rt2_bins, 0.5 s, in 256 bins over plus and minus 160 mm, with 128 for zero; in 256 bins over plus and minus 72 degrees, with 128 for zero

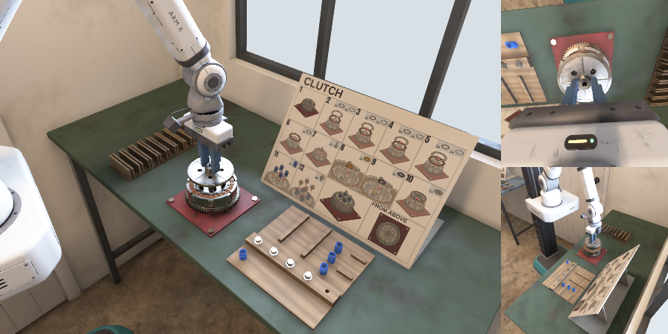R 519 -15 122, -1 0 -100, -20 98 1, 25. Camera 188 -643 672, 45 64 -62, 82 -57 1

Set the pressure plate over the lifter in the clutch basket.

0 128 128 119 128 128 128 255
